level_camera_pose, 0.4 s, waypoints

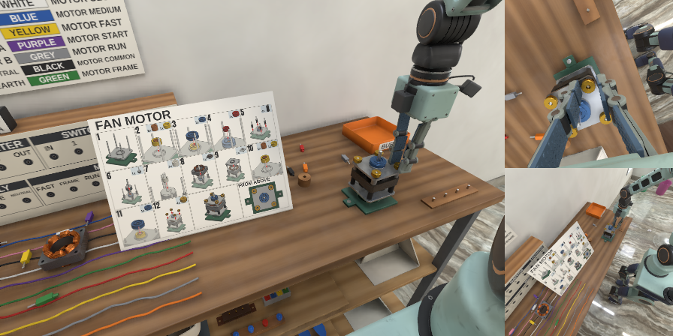R 321 357 495, 0 100 0, 16 0 -99, 26. Base. Camera 489, -3 59 81, 100 6 0
R580589374500600500516500401026 B500500500

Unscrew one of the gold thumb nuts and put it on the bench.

R580586374500600500435500424026 B501500500
